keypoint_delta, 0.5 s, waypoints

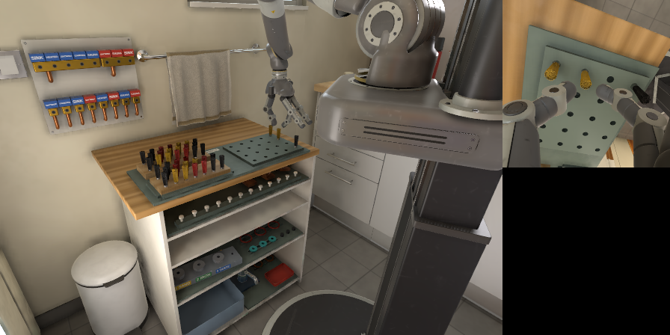R 119 385 1186, 4 100 -3, 79 -5 -61, 25, tips 0 -25 176, 30 122 159, 0 23 178, -30 123 158. Base. Camera 485, 0 45 89, 100 -1 0

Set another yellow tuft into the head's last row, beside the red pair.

R500509499503500497495501503t500502500i500502498m500498500r500501499 B500500500
